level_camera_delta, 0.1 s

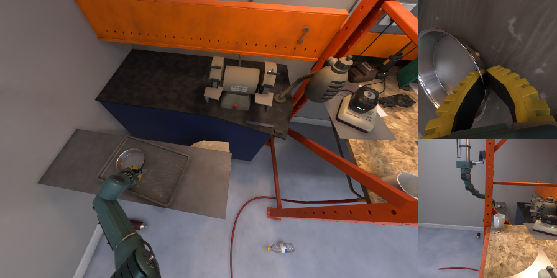R -386 748 198, -14 87 47, 60 46 -66, 1. Base. Head 10 62. Camera 772, 0 88 47, 100 0 0

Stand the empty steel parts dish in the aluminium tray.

R500500500500500500510 B500500500
